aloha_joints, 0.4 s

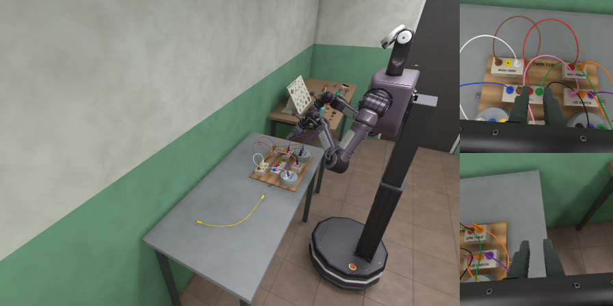R joints -2 -7 12 115 -23 -71 4, 553 -240 270, 66 7 -75, 10 -100 -1, 19. L joints 13 27 -48 118 42 -84 15, 504 121 273, 61 7 -79, 10 -100 -1, 19. Torso joints 910. Base. Camera -65 1440 1095, 52 -65 -56, -80 -60 -4
[0.220, 0.474, -0.832, 2.066, 0.738, -1.457, 0.265, 0.17, -0.027, -0.118, 0.214, 2.007, -0.402, -1.246, 0.073, 0.17, 0.910, 0.000, 0.000, 0.000]

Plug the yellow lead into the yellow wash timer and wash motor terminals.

[0.217, 0.473, -0.828, 2.066, 0.737, -1.456, 0.263, 0.17, -0.027, -0.116, 0.211, 2.008, -0.399, -1.247, 0.074, 0.17, 0.910, -0.002, 0.043, -0.008]
